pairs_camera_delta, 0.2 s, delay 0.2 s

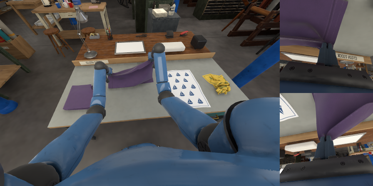R 106 -291 819, -6 -5 100, -100 8 -6, 4. L -283 -176 863, -5 2 100, -100 8 -5, 3. Base. Head -11 55. Camera 1586, 0 -57 -82

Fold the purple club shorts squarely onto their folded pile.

R: position x=+31 y=+29 z=-20 rotation rx=+0.0 ry=+1.5 rz=+2.4 grip=-2 | L: position x=+29 y=+14 z=-11 rotation rx=+0.1 ry=+1.1 rz=+2.3 grip=-2 | base forward=+28 left=-9 turn_left=+2.5
